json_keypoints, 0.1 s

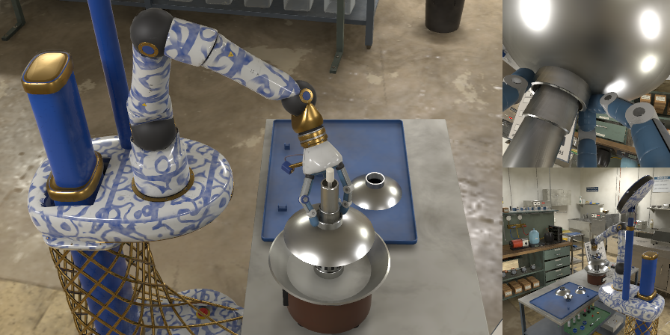R 500 -218 1069, 34 -49 -80, 81 58 -1, 36, tips 0 -62 146, 7 5 145, -6 4 146. Base. Camera 480 -1330 2123, -11 76 -64, 99 9 -6
{"arm": {"points": [459.0, -159.3, 1165.2, 477.5, -234.0, 1068.9, 522.8, -201.5, 1068.6], "thumb": [0.0, -62.0, 146.2], "index": [6.8, 4.7, 145.3], "middle": [-5.7, 4.5, 145.8]}, "base": [0.0, 0.0, 0.000]}

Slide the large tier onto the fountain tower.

{"arm": {"points": [459.1, -159.2, 1161.1, 483.1, -229.5, 1064.7, 516.5, -205.6, 1064.3], "thumb": [1.0, -46.7, 146.3], "index": [1.6, -2.2, 141.8], "middle": [1.5, -7.2, 138.8]}, "base": [0.2, -0.1, 0.000]}
